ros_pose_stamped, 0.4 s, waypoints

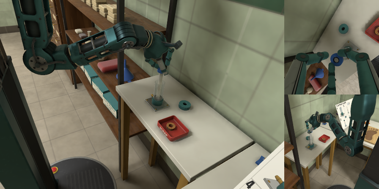R 473 2 188, 52 15 -84, -81 -23 -54, 30, tips 0 -17 148, 23 13 151, -23 13 151. Base. Camera 138 -617 558, 30 75 -60, 94 -33 6
pose: {position: {x: 0.4734, y: 0.0019, z: 0.1878}, orientation: {x: -0.765, y: 0.579, z: -0.170, w: 0.227}}
gripper: {position: 0.0300}
thumb: {thumb_x: 0.0000, thumb_y: -0.0170, thumb_z: 0.1479}
index: {index_x: 0.0230, index_y: 0.0133, index_z: 0.1512}
middle: {middle_x: -0.0228, middle_y: 0.0132, middle_z: 0.1511}
base: {forward: 0.0000, left: 0.0000, turn_left: 0.000}

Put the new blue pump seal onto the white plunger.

pose: {position: {x: 0.4725, y: 0.0018, z: 0.1470}, orientation: {x: -0.764, y: 0.579, z: -0.170, w: 0.227}}
gripper: {position: 0.0156}
thumb: {thumb_x: 0.0000, thumb_y: -0.0178, thumb_z: 0.1479}
index: {index_x: 0.0091, index_y: 0.0051, index_z: 0.1449}
middle: {middle_x: -0.0090, middle_y: 0.0050, middle_z: 0.1448}
base: {forward: -0.0001, left: 0.0000, turn_left: 0.000}
